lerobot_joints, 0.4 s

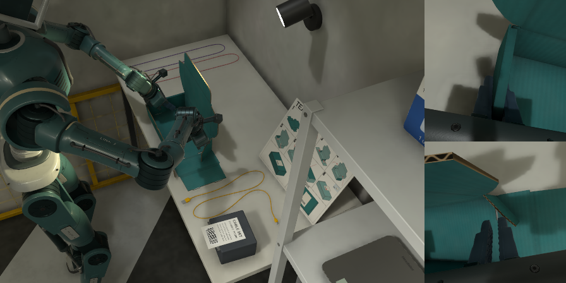R joints 73 43 -97 97 67 -49 58, 515 -141 916, 31 28 -91, 9 -96 -26, 10. L joints 43 35 -79 98 15 -66 75, 502 143 841, 59 2 -81, 2 -100 0, 9. Torso joints 494. Base. Camera 124 -1141 2072, 27 62 -73, 92 -40 0
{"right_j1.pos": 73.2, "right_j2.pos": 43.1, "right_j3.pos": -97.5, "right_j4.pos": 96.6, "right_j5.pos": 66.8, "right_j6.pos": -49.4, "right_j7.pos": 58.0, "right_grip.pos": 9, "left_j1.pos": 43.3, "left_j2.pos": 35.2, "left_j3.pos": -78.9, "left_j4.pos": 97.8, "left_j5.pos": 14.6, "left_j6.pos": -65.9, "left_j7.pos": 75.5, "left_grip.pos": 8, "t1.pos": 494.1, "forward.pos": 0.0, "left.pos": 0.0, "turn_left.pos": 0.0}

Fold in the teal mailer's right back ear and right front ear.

{"right_j1.pos": 65.6, "right_j2.pos": 47.0, "right_j3.pos": -88.8, "right_j4.pos": 83.4, "right_j5.pos": 99.4, "right_j6.pos": -40.6, "right_j7.pos": 19.1, "right_grip.pos": 0, "left_j1.pos": 42.4, "left_j2.pos": 34.1, "left_j3.pos": -79.3, "left_j4.pos": 95.9, "left_j5.pos": 12.1, "left_j6.pos": -65.1, "left_j7.pos": 77.1, "left_grip.pos": 6, "t1.pos": 493.4, "forward.pos": -0.1, "left.pos": 0.0, "turn_left.pos": 0.0}
